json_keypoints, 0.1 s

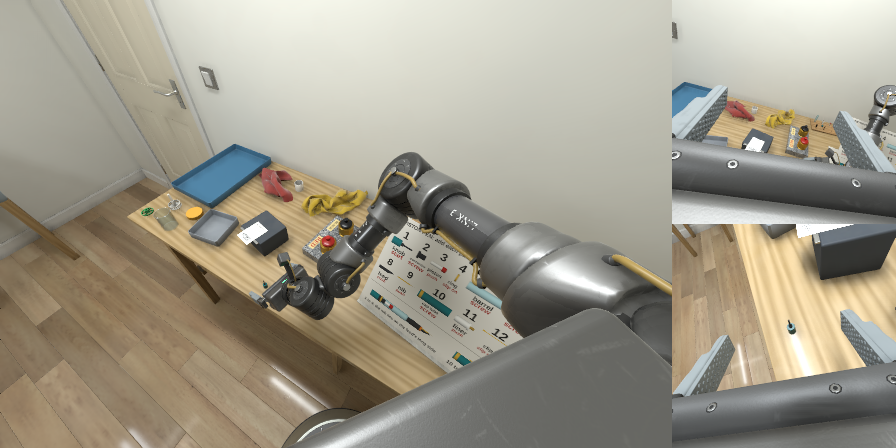R 527 19 110, 71 40 -57, 49 -87 -1, 110. L 522 319 542, 63 -77 -9, -77 -64 6, 110. Base. Head -20 48. Camera 124 -27 749, 63 -23 -74, -34 -94 0
{"right": {"points": [441.8, -29.4, 178.8, 495.3, 75.9, 110.4, 559.0, -37.4, 109.4]}, "left": {"points": [446.8, 411.6, 552.7, 472.5, 277.8, 545.9, 572.4, 360.5, 537.8]}, "base": [0.0, 0.0, 0.000], "head": [-0.348, 0.838]}

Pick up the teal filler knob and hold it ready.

{"right": {"points": [441.3, -29.4, 178.3, 495.1, 75.5, 109.5, 558.8, -37.8, 109.4]}, "left": {"points": [446.8, 411.5, 552.6, 472.4, 277.6, 545.8, 572.4, 360.3, 537.8]}}
